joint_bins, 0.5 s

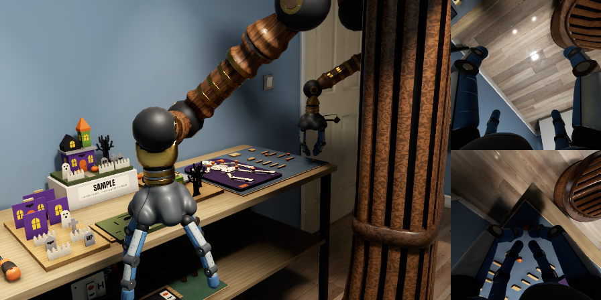R joints 102 84 -130 121 61 -60 -41, 348 -542 60, 0 0 -100, 34 94 1, 24, tips 0 -22 179, 21 0 179, 0 22 179, -22 0 179. L joints -3 51 105 127 -50 -102 -35, 217 617 128, 0 0 -100, 0 -100 0, 195, tips 0 110 179, 110 0 179, 0 -110 179, -110 0 179. Torso joints 481. Base. Camera -286 1164 559, 52 -81 -26, -85 -53 -4

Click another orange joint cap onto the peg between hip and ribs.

130 126 124 126 125 131 126 31 128 128 128 128 128 128 128 128 128 128 128 128 128 128 128 128 128 128 128 255 128 128 128 128 128 128 128 128 128 128 128 128 128 128 128 128
